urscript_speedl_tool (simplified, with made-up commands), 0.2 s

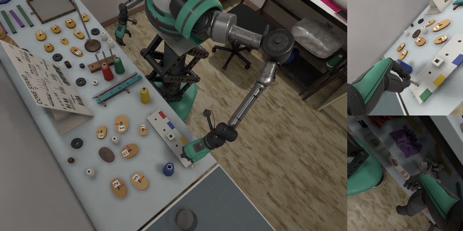R -259 1074 1068, 22 94 27, -56 35 -75, 60, tips 15 9 124, 21 84 125, 4 85 125, -12 85 122, -28 86 109. L 126 823 194, -3 100 -1, 92 3 39, 0, tips 16 -38 125, 24 -52 125, 7 -55 126, -10 -41 59, -21 -41 53. Base. Camera 1698, 7 91 41, 100 -7 0

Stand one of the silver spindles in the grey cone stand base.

right: speedl(in_tool([0.000, 0.000, 0.000, 0.00, 0.00, 0.00]), a=5)
right: rq_move(95)
right: set_thumb([0.000, 0.000, 0.000])
right: set_index([0.000, 0.000, 0.000])
right: set_middle([0.000, 0.000, 0.000])
right: set_ring([0.000, 0.000, 0.000])
right: set_little([0.000, 0.000, 0.000])
left: speedl(in_tool([-0.002, 0.010, 0.012, 0.04, -0.01, 0.01]), a=5)
left: rq_move(255)
left: set_thumb([0.000, 0.000, 0.000])
left: set_index([0.000, 0.000, 0.000])
left: set_middle([0.000, 0.000, 0.000])
left: set_ring([0.000, 0.000, 0.000])
left: set_little([0.000, 0.000, 0.000])
set_base([0.000, 0.000, 0.00])
